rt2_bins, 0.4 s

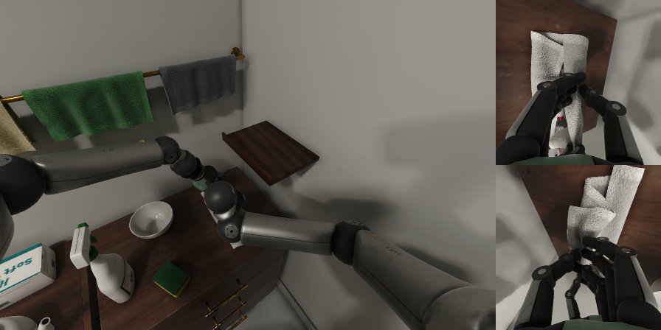R 572 -26 120, 49 -16 -86, -40 83 -39, 0, tips 0 -6 145, 23 15 144, 0 12 149, -23 -6 143. L 688 30 107, 34 -37 -87, 38 -79 48, 1, tips 0 9 146, 23 2 145, 0 -10 149, -23 -16 145. Base. Head -8 42. Camera 139 -11 706, 73 -10 -67, -14 -99 0

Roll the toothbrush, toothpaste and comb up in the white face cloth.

0 134 112 136 125 125 129 255 128 128 128 128 128 128 128 128 128 128 128 128 135 115 136 125 126 128 255 128 128 128 128 128 128 128 128 128 128 128 128 128 128 128 128 128
